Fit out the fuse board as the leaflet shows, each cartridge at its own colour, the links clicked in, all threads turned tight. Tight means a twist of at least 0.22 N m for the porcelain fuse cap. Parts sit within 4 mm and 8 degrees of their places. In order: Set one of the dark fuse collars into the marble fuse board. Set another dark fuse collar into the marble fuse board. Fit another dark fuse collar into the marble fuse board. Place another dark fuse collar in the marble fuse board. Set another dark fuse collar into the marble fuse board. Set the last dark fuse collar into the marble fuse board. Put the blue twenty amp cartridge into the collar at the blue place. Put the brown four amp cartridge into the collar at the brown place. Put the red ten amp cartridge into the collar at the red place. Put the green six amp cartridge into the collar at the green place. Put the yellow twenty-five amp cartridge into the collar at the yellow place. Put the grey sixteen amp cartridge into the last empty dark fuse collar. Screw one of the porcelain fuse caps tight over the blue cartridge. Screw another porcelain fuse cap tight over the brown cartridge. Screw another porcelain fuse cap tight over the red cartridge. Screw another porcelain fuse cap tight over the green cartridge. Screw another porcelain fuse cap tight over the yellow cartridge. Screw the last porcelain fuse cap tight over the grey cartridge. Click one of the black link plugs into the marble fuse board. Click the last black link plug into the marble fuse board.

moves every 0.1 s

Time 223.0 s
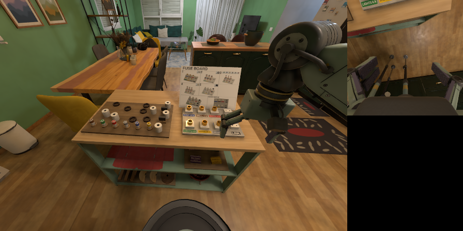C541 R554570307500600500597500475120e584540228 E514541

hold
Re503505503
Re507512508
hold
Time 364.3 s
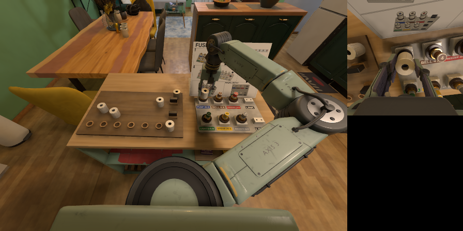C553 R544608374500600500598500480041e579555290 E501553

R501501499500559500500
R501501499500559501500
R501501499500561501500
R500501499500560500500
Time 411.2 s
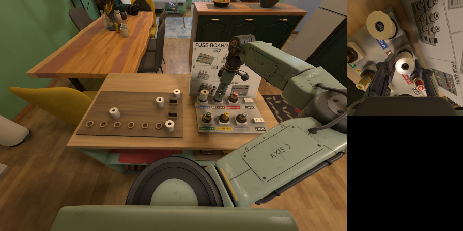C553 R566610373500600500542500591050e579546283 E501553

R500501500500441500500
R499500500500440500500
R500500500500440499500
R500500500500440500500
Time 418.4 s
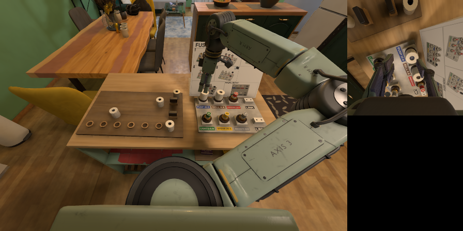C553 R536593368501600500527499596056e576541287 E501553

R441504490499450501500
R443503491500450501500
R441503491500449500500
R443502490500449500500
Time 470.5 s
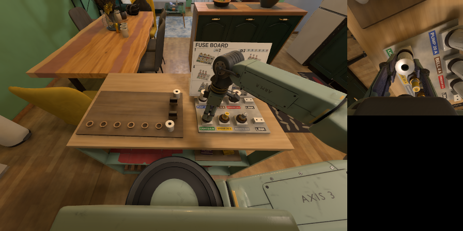C553 R543609338500600500541500591041e585544258 E501553

R501500500500503500500
hold
hold
R501500500500494500510
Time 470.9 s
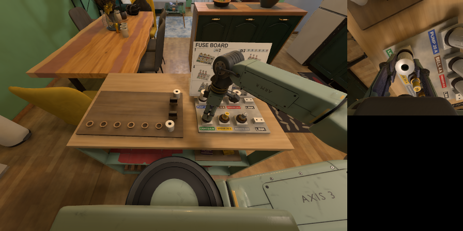C553 R543609338500600500542500591041e585544258 E501553

R501500500500485500509
R501500500500467500500
R500500500500450500500e506520502
R499500500500441500500
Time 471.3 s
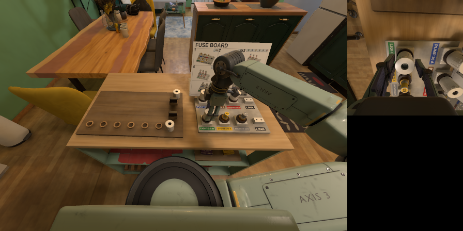C553 R543609338500600500501500600050e586548258 E501553

R499501499500439500500
R500500500500438500500
R500500500500439500500
R500500500500440500500
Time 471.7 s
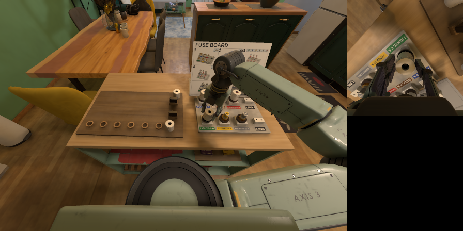C553 R543609337500600500417500557050e588556259 E501553

R500500500500439500500
R499500500500439500500
R500501500500440500500e501507502
R500500500500440500500e500499500
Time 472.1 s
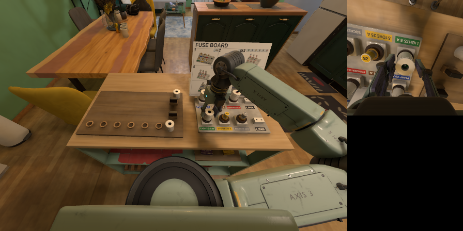C553 R543609337500600500401500485050e589561261 E501553

R500500500500439500500
R500500500500439500500e500502501
R500500500500439500500e500497499
R500500500500439500500
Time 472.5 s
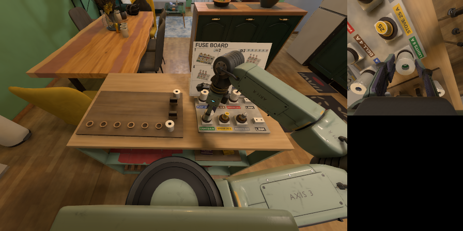C553 R543609337500600500458500409050e589561261 E501553

R500500500500440500500e501504500
R500500500500439500500e500496498
R500500500500439500500
R500500500500439500500
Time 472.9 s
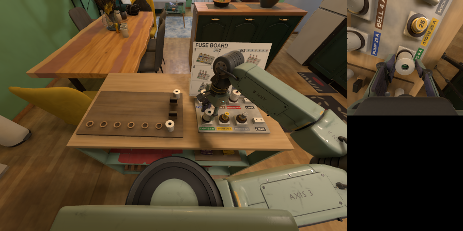C553 R543609338500600500541500409050e589561261 E501553

R500500500500440500500e500498499
R500500500500438500500e499493499
R500500500500443500500
R500500500500463500500
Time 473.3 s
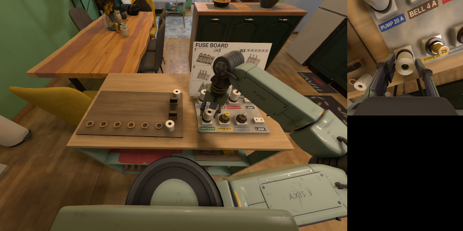C553 R543609338500600500595500468050e589562261 E501553

R500500500500485500500
hold
hold
R500500500500506500487
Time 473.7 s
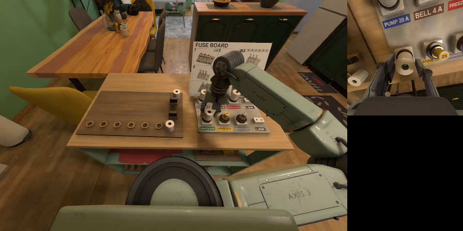C553 R543609337500600500596500473050e589563261 E501553

R500500500500515500500
R500500500500533500500
R501501500500550500500
R501500500500558500500
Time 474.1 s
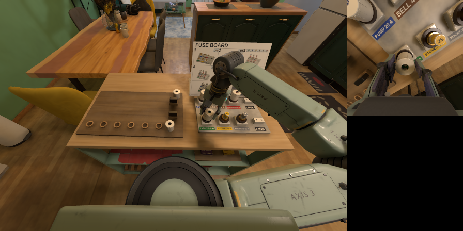C553 R543609337500600500569500428046e589560261 E501553

R500500500500561500500
R500500500500561500500
R500500500500561500500
R500500500500560500494
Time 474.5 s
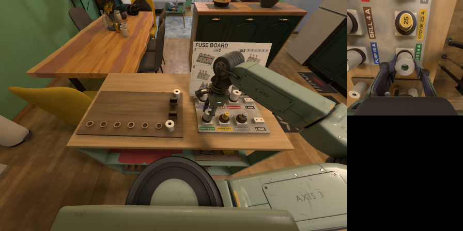C553 R543610337500600500489500401041e587553259 E501553

R500500501500560500500
R500500501500560500500
R500500501500560500500
R500500501500561500500e497491499
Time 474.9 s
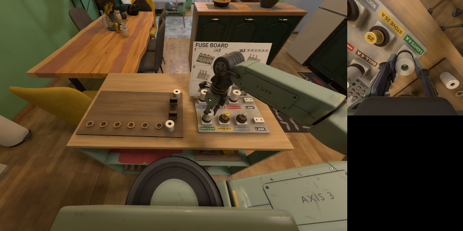C553 R543610337500600500418500443041e585545258 E501553

R500500501500561500500e498494500
R500500501500560500500e501502500
R501500501500560500500e500500501
R501500501500562500500e500501501
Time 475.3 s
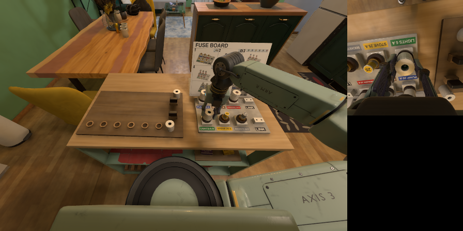C553 R543610337500600500401500515041e585544257 E501553

R501500501500561500500e500501500
R501500501500561500500e499498500
R501500500500561500500e501503500
R501500500500560500500
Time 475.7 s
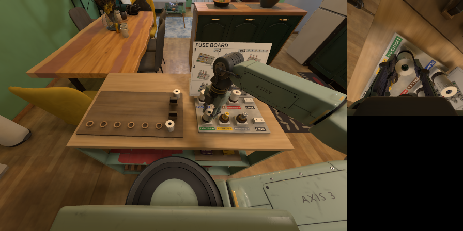C553 R543610337500600500457500590041e585544257 E501553

R501500500500562500500e501504501
R501500500500561500500e500501500
R501500500500557500500
R501500500500538500500
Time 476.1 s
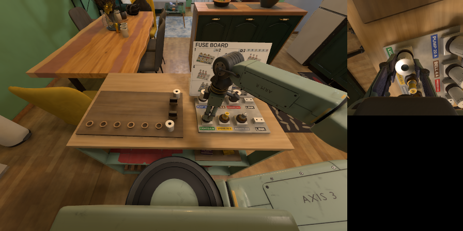C553 R543610338500600500536500593041e585543257 E501553

hold
hold
hold
R501500500500494500510
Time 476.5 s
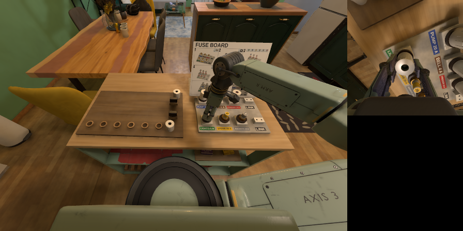C553 R543610338500600500541500591041e584541257 E501553

R501500500500486500509
R501500500500467500500
R499500500500450500500
R499500500500440500500e507523504
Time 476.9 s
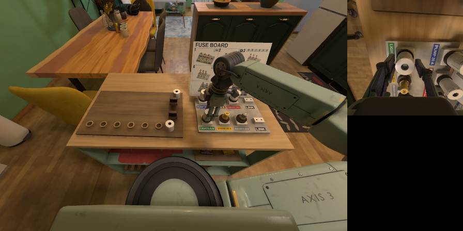C553 R543610338500600500490500600050e585545257 E501553

R500500500500440500500
R500500500500438500500
R500500500500440499500
R500500500500439500500
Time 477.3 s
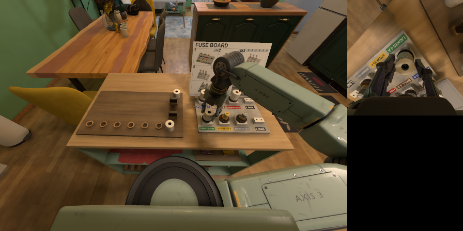C553 R543610338500600500418500557050e588554259 E501553

R500500500500440500500
R500500500500439500500
R499500500500439500500
R500501500500438500500
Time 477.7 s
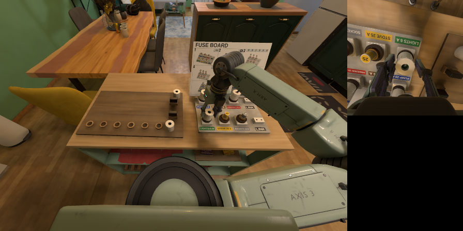C553 R543610338500600500404500474050e589560260 E501553

R500501500500439500500e501504500
R500500499500440500500e500498499
R500499500500440500500
R500500500500439500500e500499500
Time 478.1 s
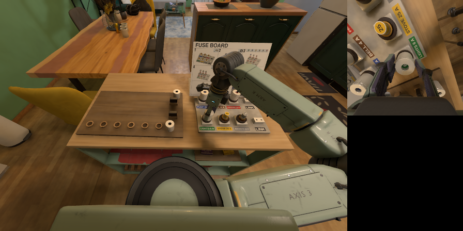C553 R543610337500600500448500415050e589562261 E501553

R500500500500439500500e500497499
R500500500500439500500
R500500500500438500500e501505500
R500500500500439500500e500496498
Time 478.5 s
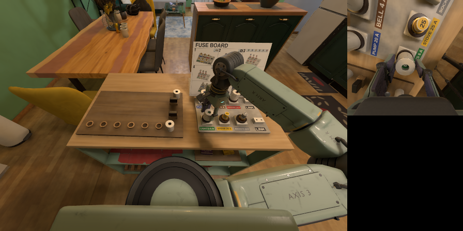C553 R543610337500600500542500409050e589563261 E501553

R500500500500440500500
R500500500500439500500e501506501
R500500500500443500500e500496498
R500500500500464500500e499487496
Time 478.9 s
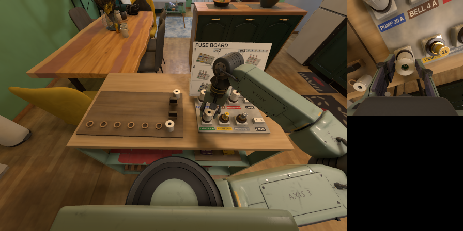C553 R543610337500600500595500468050e589562261 E501553

R500500500500485500500
hold
hold
R500500500500506500487
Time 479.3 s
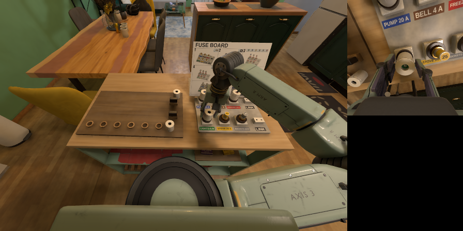C553 R543610337500600500596500473050e589560260 E501553

R500500500500515500500
R500500500500533500500
R500500500500551500500
R500500500500559500500
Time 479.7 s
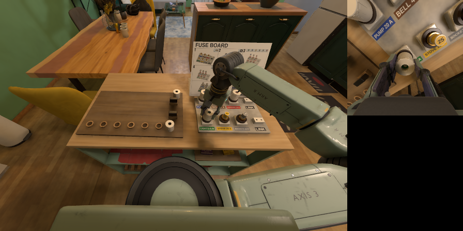C553 R543610337500600500568500427041e588557260 E501553

R500500500500562500500
R500500500500561500494
R500500500500562500500
R500500500500562500500
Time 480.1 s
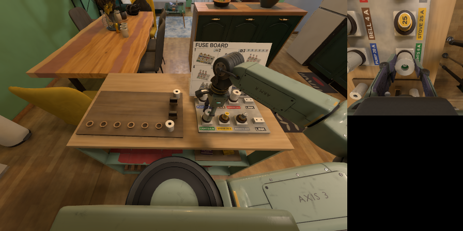C553 R543610337500600500488500401041e587549258 E501553

R500500501500561500500
R500500501500563500500e497491500
R500500501500562500500e498494500
R500500501500563500500e501502500
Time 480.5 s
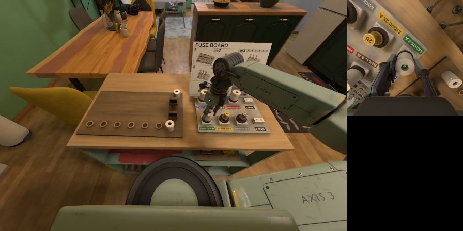C553 R543610337500600500422500437041e585545257 E501553

R500500501500563500500e500500501
R501500501500562500500e500501501
R501500501500561500500e500501501
R501500501500562500500e499498500
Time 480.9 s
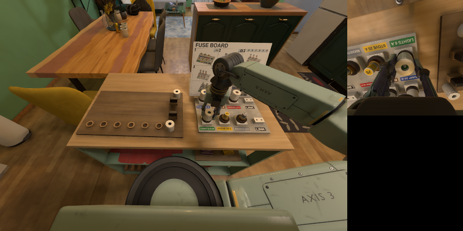C553 R543610337500600500405500532041e585545257 E501553

R501500501500562500500e501502500
R501500501500563500500
R501500500500562500500e501503500
R501500500500562500500e501502500
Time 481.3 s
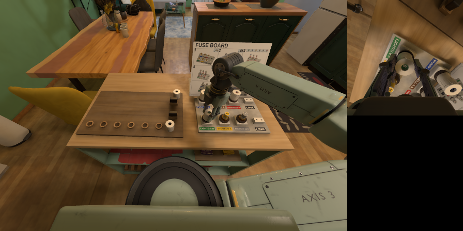C553 R543610337500600500465500594041e585544258 E501553

R501500500500561500500e501504501
R501500500500550500500e501504501
R501500500500540500500
R500500500500528500500
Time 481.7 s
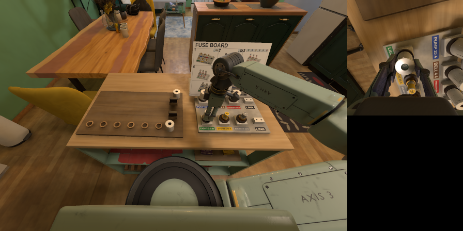C553 R543610337500600500530500595041e585545258 E501553

R500500500500519500500
R499500500500510500500
R499500501500505501500
hold
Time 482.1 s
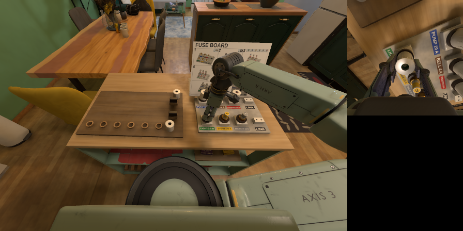C553 R543610337501600500540500592041e585543258 E501553

hold
R499500501500502500515
hold
hold
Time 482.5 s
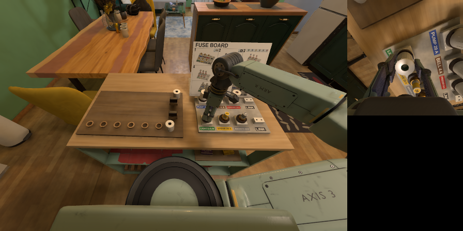C553 R543610338501600500541500591046e585543258 E501553

hold
hold
hold
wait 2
R500491500
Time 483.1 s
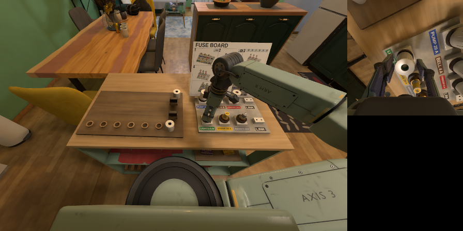C553 R543610338500600500541500591056e585543258 E501553

R500481501
R496466506500498500500
R490458513500493500500e497497516
R482466522500477500500e500512533
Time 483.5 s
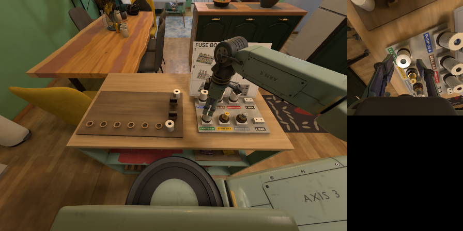C553 R541598340501600500538500593056e583539260 E501553

R477483529500462501500e499519544
R476495530500452500500e494511543
R478500527500450500500e492508537
R480502525501449500500
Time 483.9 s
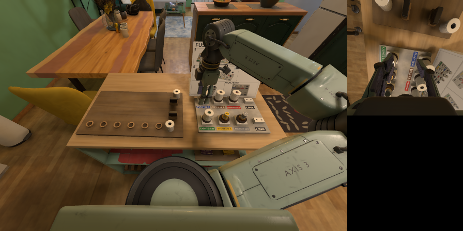C553 R532593352500600500477500597056e581545277 E501553

R480503525501449500500
R480504525500448500500
R480504525500449500500
R481504525501449500500
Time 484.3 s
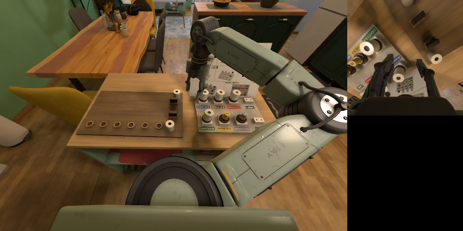C553 R524595362500600499418500557056e577550291 E501553

R480503525501448500500e485505528
R480503525501449500500e484503526
R480504525501448500500e482495523
R480507526500448500500e481497523
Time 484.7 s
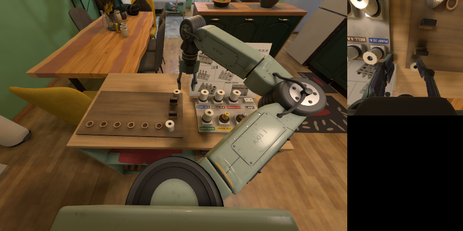C553 R516596373500600500401500486056e570552303 E501553

R480509526500451500500
R480515526501461500500
R482520523501474500500
R487522517501486500500
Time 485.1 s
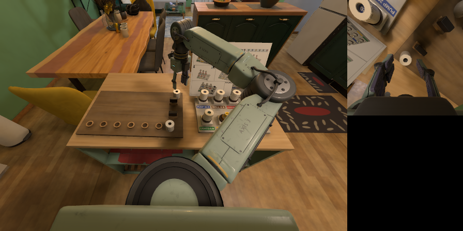C553 R508602383500600499424500436056e562555313 E501553

R492520510
R497515504
R499509501
R500505500
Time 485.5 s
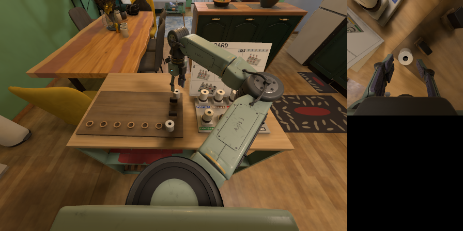C553 R505608386500600500427500432056e561558315 E501553

hold
hold
R500500500
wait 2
R499509500
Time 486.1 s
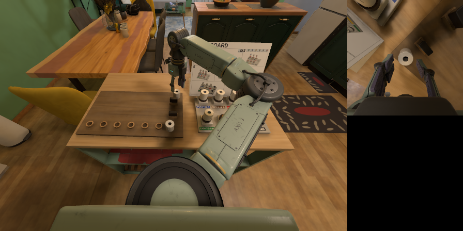C553 R505609386500600500426500432056e561558315 E501553

R499518500
R499524500
R500523500
R500517500
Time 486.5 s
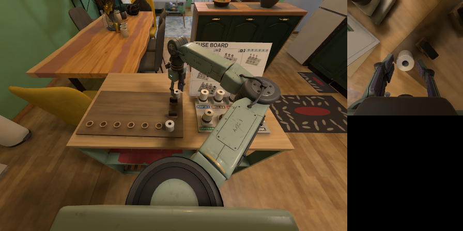C553 R505617386500600500426500432056e561562315 E501553

R500510499
hold
hold
hold
R500500501500500500480
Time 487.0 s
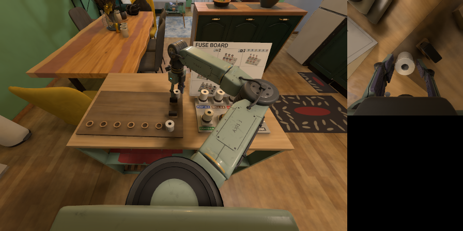C553 R505620386500600500426500432056e562563315 E501553

hold
R500500500
hold
hold
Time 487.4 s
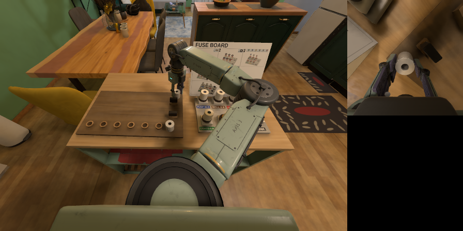C553 R505620386500600500426500432041e562563315 E501553

hold
hold
R500500500500500500494
hold
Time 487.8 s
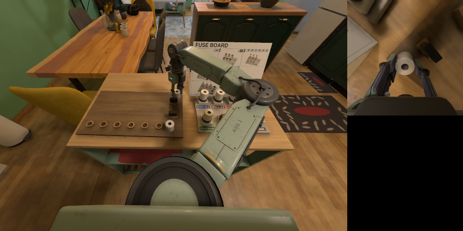C553 R505620386500600500426500432041e562563315 E501553

hold
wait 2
R500492500
R500481500
R501463500
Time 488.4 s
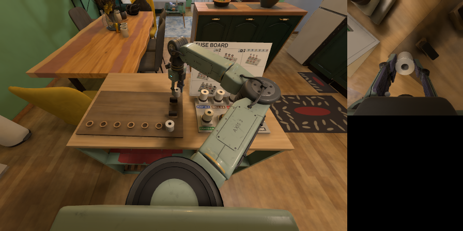C553 R505615386500600500426500432041e562562315 E501553

R503450497500498500500
R514449488500491500500
R527455478500481500500
R535470472499467500500e524483468
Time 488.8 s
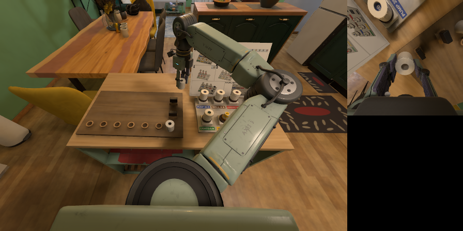C553 R513595380500600501440501420041e564553310 E501553

R536485471499456500500e525492467
R535495472499451500500e524498467
R535499472499450500500e523497464
R535500473499450499500e521499465
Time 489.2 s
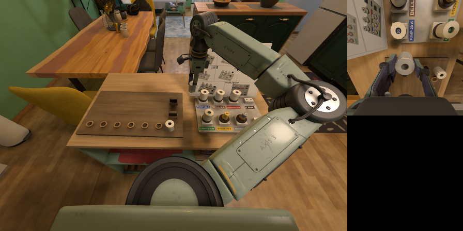C553 R527593368500600500505500400041e574550295 E501553

R535500472500448499500e519496462
R535501472500448500500e518501463
R534500472499449500500e515498462
R535500472499449500500e514500461
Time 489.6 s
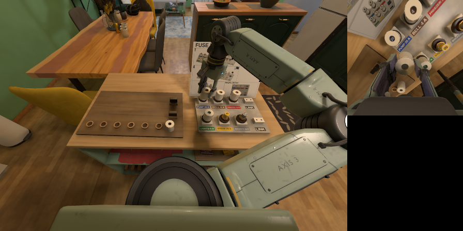C553 R541593356500600500570500429041e582550280 E501553

R535500472499450500500e511497461
R536500471500451500500e510500460
R536501471500456499500e509507462
R534504473500469499500e508513466
